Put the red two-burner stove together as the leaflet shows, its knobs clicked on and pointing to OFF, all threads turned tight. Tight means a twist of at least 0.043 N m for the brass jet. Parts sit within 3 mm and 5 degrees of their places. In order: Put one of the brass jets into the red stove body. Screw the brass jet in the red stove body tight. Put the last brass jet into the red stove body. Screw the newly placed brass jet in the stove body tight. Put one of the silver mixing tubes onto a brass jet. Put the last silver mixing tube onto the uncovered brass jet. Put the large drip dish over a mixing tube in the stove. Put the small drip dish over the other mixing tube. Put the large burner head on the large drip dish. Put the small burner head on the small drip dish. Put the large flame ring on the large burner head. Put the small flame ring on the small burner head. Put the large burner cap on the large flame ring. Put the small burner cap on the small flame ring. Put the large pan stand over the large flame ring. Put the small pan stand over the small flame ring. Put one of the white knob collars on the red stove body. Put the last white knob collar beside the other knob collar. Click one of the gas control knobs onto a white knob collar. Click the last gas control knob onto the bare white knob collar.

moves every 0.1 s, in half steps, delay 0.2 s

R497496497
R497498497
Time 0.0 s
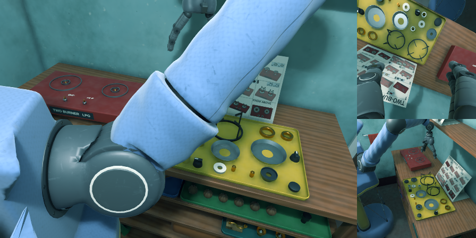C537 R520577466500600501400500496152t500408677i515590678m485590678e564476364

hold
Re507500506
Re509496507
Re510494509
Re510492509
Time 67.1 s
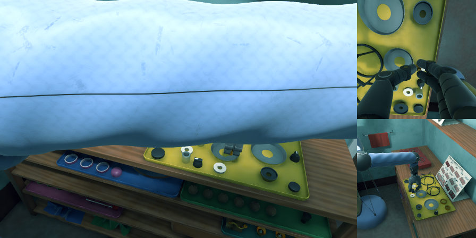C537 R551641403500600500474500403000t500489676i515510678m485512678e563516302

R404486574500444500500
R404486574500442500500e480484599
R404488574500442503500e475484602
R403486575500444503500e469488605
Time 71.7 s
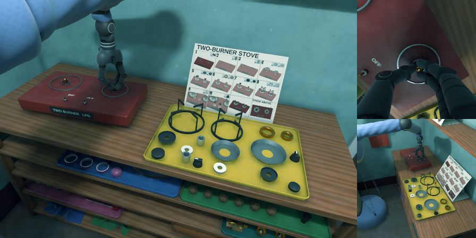C537 R434640499500600500581500558000t500489676i515509678m485511678e490503419

R496498504500602500500
R496498504500602497500
R496498504500602497500
R499496504501602499500
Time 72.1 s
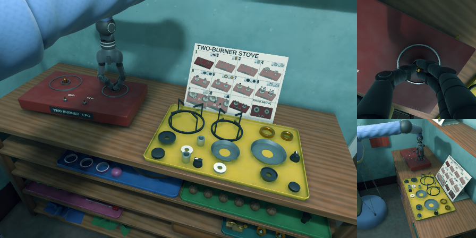C537 R434640500500600500600500501000t500489677i515509678m485511678e493509419

R499498504500604500500
R500498503500604500500
R500498503500602500500
R500498503499602499500m500497499
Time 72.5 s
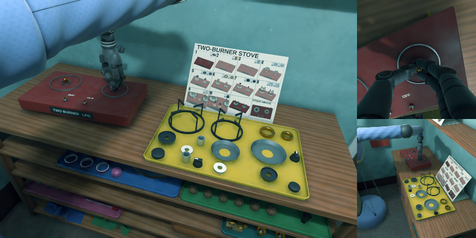C537 R434640501500600500572500431000t500490676i515509678m485512678e495518418

R501496501500598497500e497526503
R500498500501598499500
R500496500500598500500
R500496500500598500500
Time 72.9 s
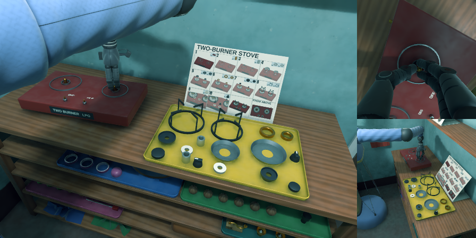C537 R435640501501600500505500400000t500490676i515509678m485512678e496525417

R500498497500598500500
R500496497500598500500
R499496499500596500500e500524497
R497496497500598497500
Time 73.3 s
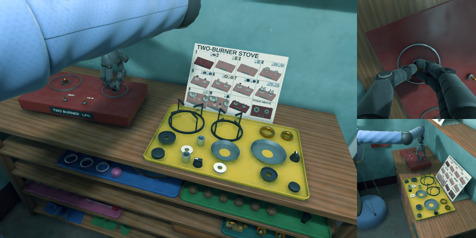C537 R437640501500600500436500423000t500490676i515509678m485512678e498532415

R496496496500596497500
R494498497500594500500e499516501
R496496499500592500500e499504501
R494496497500594500500e499502501
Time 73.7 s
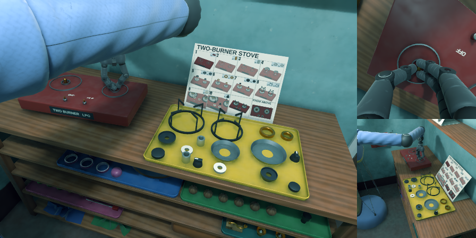C537 R437640500501600500401501485000t500489677i515508678m485510677e499537414

R494496497500594500500e499500501
R494496497501594499500e499500501
R493496499501594499500e497504500
R493496499500592500500e497504500
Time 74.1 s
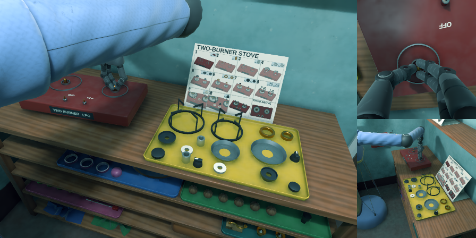C537 R437640499500600500415500553000t500489677i515508678m485510677e500537414

R493496499500592500500e497504500
R492496500501594499500e496502501
R492496500501594499500e494500503
R492496500500592500500e494502503
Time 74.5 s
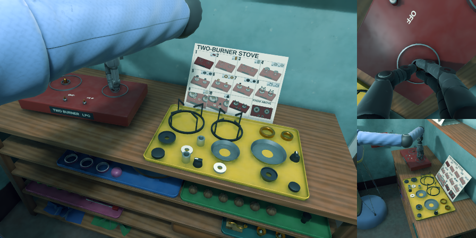C537 R436640498501600500470500595000t500489677i515508678m485510677e500538414

R492496503500592500500e494502503
R492496503501574499500e494502503
R494496503501538499500e496500501
R496496501501512501500
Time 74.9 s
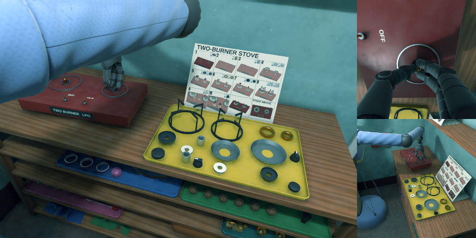C537 R435640498501600500537500593000t500488677i515508678m485510677e499538414

hold
hold
Ri500499499m500499500
Rt500499499i500504499m500503500
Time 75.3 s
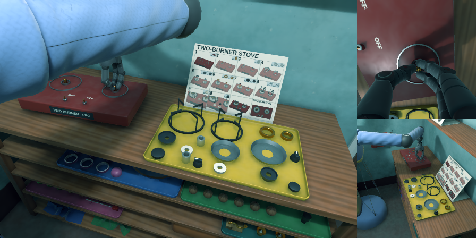C537 R435640498500600500547500588000t500489677i515508678m485510677e499538414

Rt500493500i500509500m500508501
Rt500491500i500511501m500509501
Rt500492500i500509501m500508501
Rt500496500m500504500
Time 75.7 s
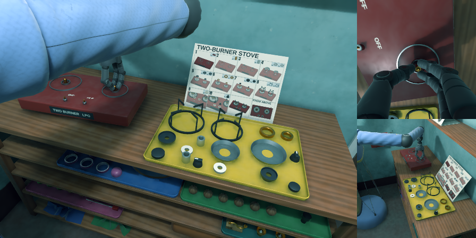C537 R435640498500600500547500588007t500484677i515513677m485514678e499538414

hold
hold
R499498499500480500500e494482508
R499498499500442500500
R499496499500414500500i500499500e496470507
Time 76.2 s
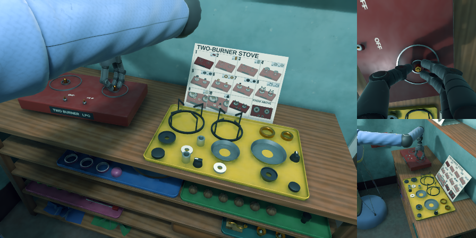C537 R435640498500600500547500589019t500479677i515520678m485520678e499538414

R501496499500404500500
R501496499500404500500
R501496499500404500500
R499498499500404500500e492474508
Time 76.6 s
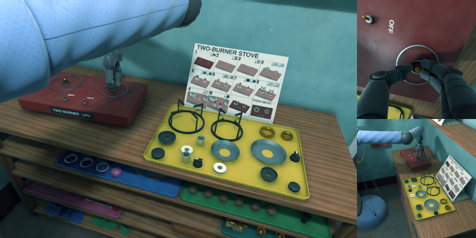C537 R435640499500600500492500600019t500479677i515519678m485520678e499531415

R500498500500404500500
R500496503500404500500
R500498500500404500500e492476506
R500496503500404500500
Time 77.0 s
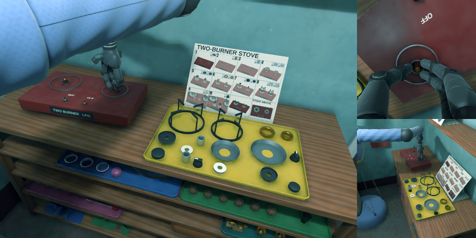C537 R436640499501600500428500569018t500479677i515519678m485520678e498524416

R499496501500402500500e487468507
R496498501500400500500
R497496503500400500500e483468509
R497496503499398501500
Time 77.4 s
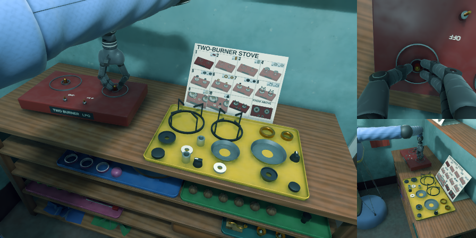C537 R436640499501600500400501503018t500479677i515519678m485520678e496518417

R497496503500400500500e480466509
R494498500500400500500
R493496501500398500500
R494498500500398500500e475464509
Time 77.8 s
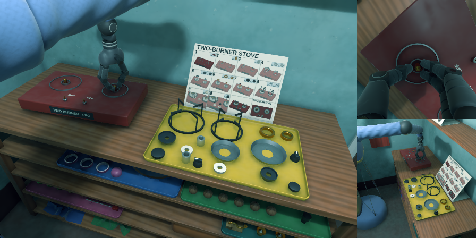C537 R436640500501600500426500433018t500479677i515519678m485520678e493510419

R494496500501398501500
R494496497500396503500
R496498496499396501500e467462510
R494498497500394500500
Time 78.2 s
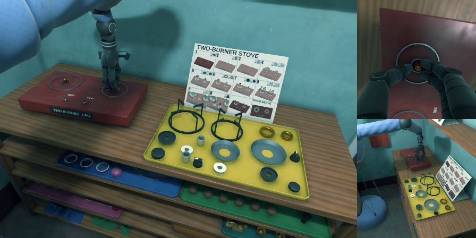C537 R435640501501600500494500400018t500479677i515519678m485520678e488501420

R493496496500394500500
R494496494501394501500
R496496496501394501500e463462506
R497496494500392500500
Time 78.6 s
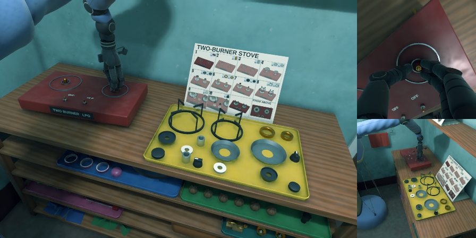C537 R434640500501600500567499426018t500479677i515519678m485520678e480491422

R497496494499402501500
R499496496499440501500
R499498499500480500500
R499498499
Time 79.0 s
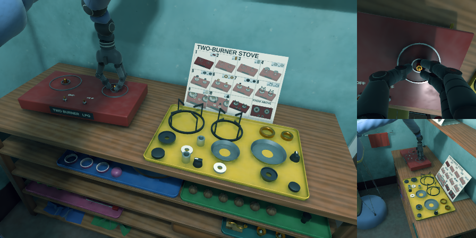C537 R433640500501600500600499495018t500479677i515519678m485520678e472482422

hold
Rt500504500i500495500m500496500
Rt500505500m500495500
Rt500505500i500495500m500495500
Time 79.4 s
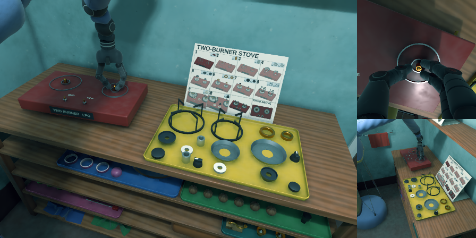C537 R434640499501600500600499504018t500479677i515519678m485520678e471481423

Rt500505500i500494500m500495500
Rt500505500i500494500m500495500
Rt500505500i500493499m500495500
Rt500505500i500493499m500495500
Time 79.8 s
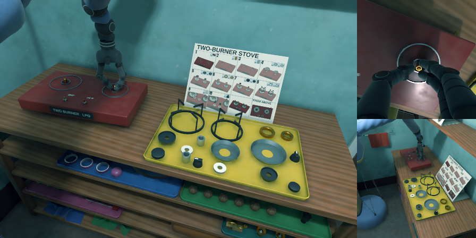C537 R434640499501600500600499504007t500485677i515514679m485514678e471481423

Rt500501500i500497499m500499500
Rt500503498i500495498m500498499
hold
Rt500505498i500493497m500496498
Rm500497499
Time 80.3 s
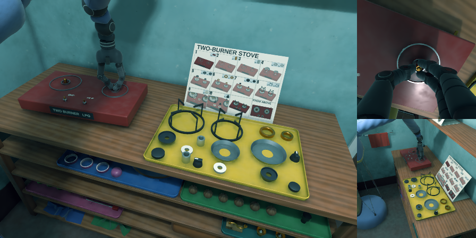C537 R434640500501600500600499504000t500489676i515511679m485510678e471481423

R496498499500506500500i500494498
R497498500500542500500e525534500
R497498503500582500500
R500498503501600499500
R499498501501604499500
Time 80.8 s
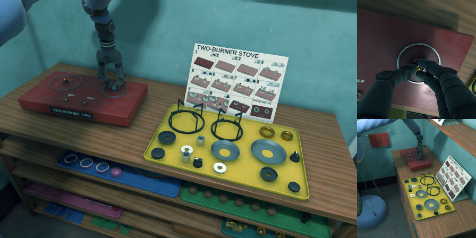C537 R434640500500600500599500483000t500490676i515511679m485509678e474483422

R499498501500602500500
R500498500500602500500
R500498500499604499500e524548499
R500498500499602499500
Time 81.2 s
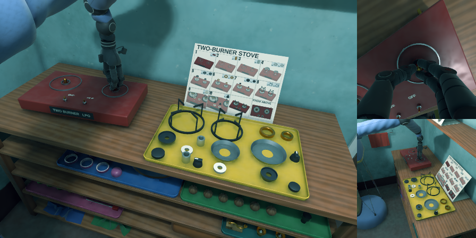C537 R434640501500600500559500419000t500489677i515511679m485508678e483493421

R500498497499604499500
R500496497500604497500
R500498497501604499500e518544496
R499498496500602500500
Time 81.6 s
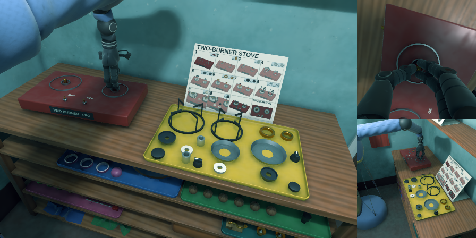C537 R435640501500600500485500401000t500488677i515510679m485508677e489503420

R499496496500602500500
R497498494499604499500e511542497
R497496494499602499500
R496496493500598500500
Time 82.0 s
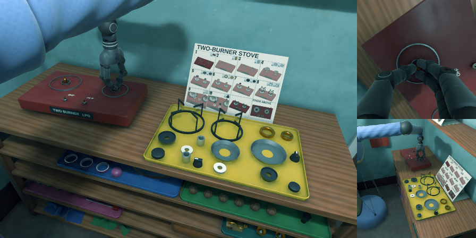C537 R436640500500600500420500440000t500488677i515510679m485507677e494512418

R494496494500598500500
R494496494500598500500
R493496493499598499500e501532501
R492498494499598499500e497528500
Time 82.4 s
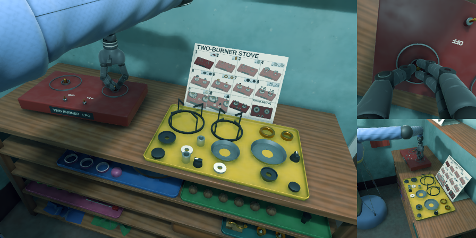C537 R436640500500600500400500510000t500488677i515509679m485507677e497520416

R490496496500598500500e503532500
R490496496501598499500e501534499
R490496496500598500500e500538500
R489496497500596500500e497532500
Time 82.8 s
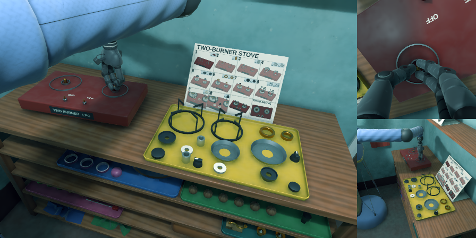C537 R436640499501600500434500575000t500488677i515508678m485507677e499525416

R489496497500598500500e496528501
R489496500500598500500
R489496500500578500500
R492496500500542500500
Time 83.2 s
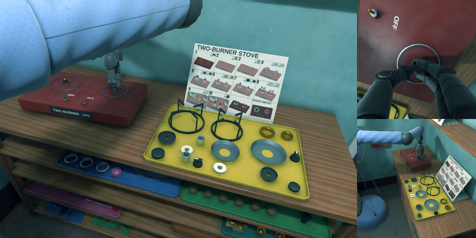C537 R436640498501600500501500600000t500488677i515508678m485508678e499532415

hold
hold
hold
Rt500502499i500500499m500501500
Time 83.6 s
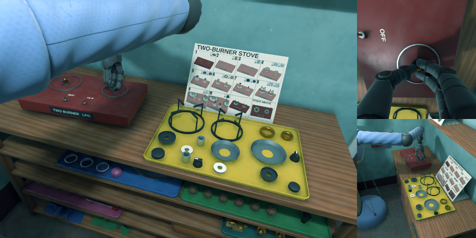C537 R435640498500600499528500596000t500489677i515509678m485509678e499535415

Rt500496499i500506499m500506500
Rt500491500i500510500m500510501
R493496501t500491500i500510501m500510501
Ri500508500m500509500
Rt500498500i500503500m500506500
Rm500502500
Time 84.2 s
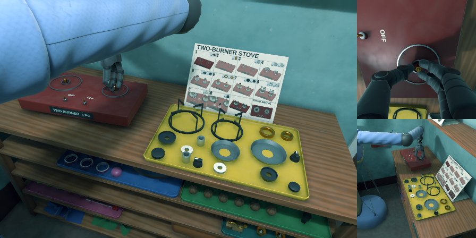C537 R435640498500600500528500596013t500481677i515517678m485517678e499535415

R499498499501496499500m500499500
R499498499500464500500e496476504
R500498497500426500500
R501494499500406500500
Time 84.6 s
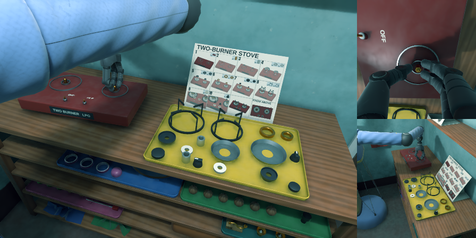C537 R434640498501600500527500596019t500479677i515520678m485521678e499535415

R501498499500402500500e494472506
R501496501500402500500
R501496499500404500500
R500496500499404501500
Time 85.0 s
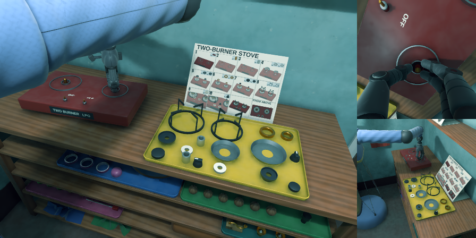C537 R435640498501600500464500593019t500479677i515520678m485520678e498527416

R500498500499404501500e490470507
R500498503500404500500
R499496504500402500500
R497496503500402500500
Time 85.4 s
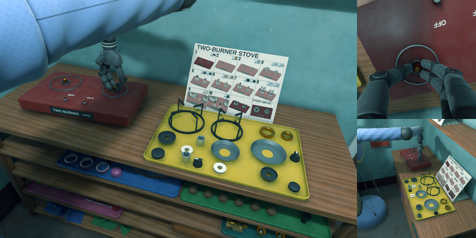C537 R436640499500600500411501546019t500479677i515520678m485520678e497521416

R497496503501402501500e484466507
R497498500501400501500
R496496501500400500500
R496496501500400500500
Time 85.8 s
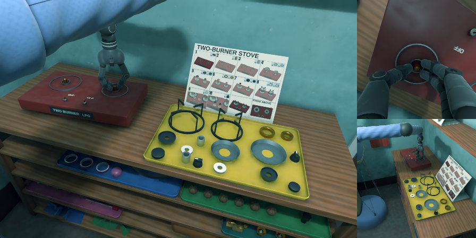C537 R436640500501600500404500474019t500479677i515520678m485520678e494513418

R494496503500398500500e472462511
R494498500500398500500
R493496499500398500500
R494498497500396503500
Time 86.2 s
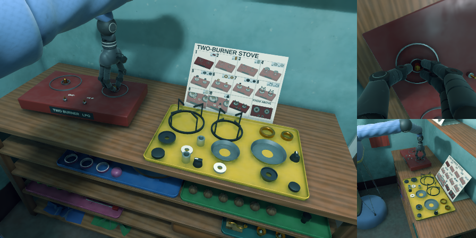C537 R435640500501600500449500414019t500479677i515520678m485520678e490505419

R496496499500396503500e469462509
R494496497500394500500
R493496496500394500500
R494498494501394501500
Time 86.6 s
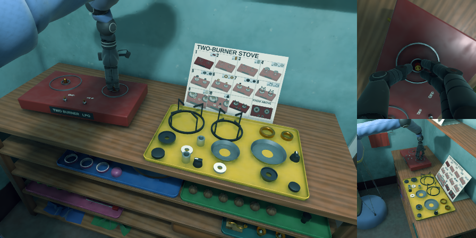C537 R434640501500600500525500403019t500479677i515520678m485520678e484496421

R496496496501394501500e462462507
R497496494500394500500
R497496494499394501500
R499498493499394501500
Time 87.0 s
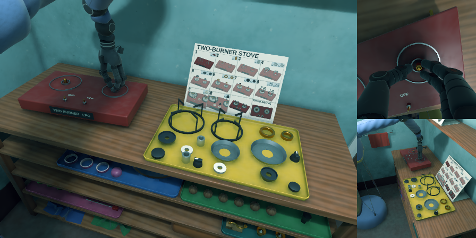C537 R434640500501600500587500451019t500479677i515520678m485520678e476486422

R499496496501424501500
R497496497501466501500
R500498497500492500500
hold
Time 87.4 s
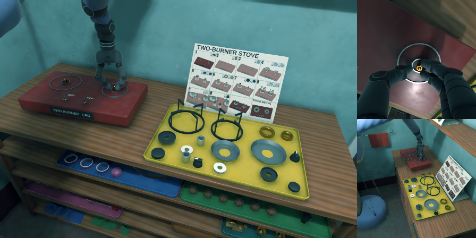C537 R433640499501600500598499520019t500479677i515520678m485520678e468478423

hold
hold
Rt500505500i500495500m500495500
hold
Rt500505500i500495500m500495500
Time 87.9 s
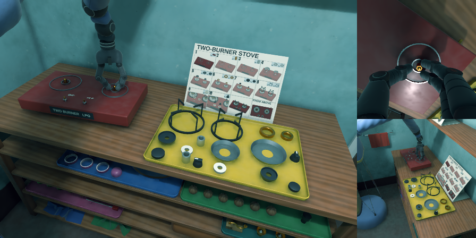C537 R433640499500600500597500524019t500479677i515520678m485520678e468478423

Rt500505500i500499500m500495500
Rt500505500m500495500
Rt500505500m500495500
Rt500505500m500495500
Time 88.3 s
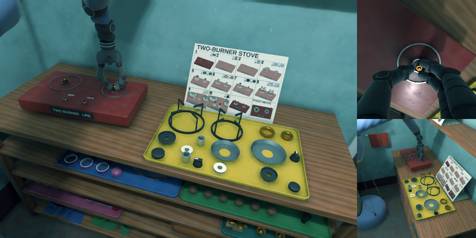C537 R434640499500600500597500524008t500485677i515516678m485514678e468478423

Rt500501499i500498499m500500499
Rt500502498i500496498m500499499
hold
Rt500503499i500496499
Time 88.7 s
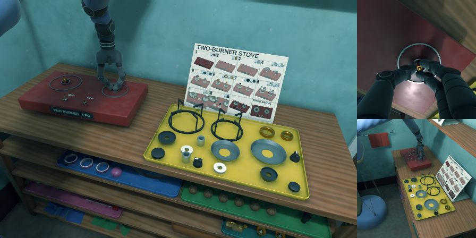C537 R433640499500600500597500524001t500489677i515517679m485509678e468478423

hold
R497496500500510500500
R496496501500548500500e527534501
R497496503501586499500
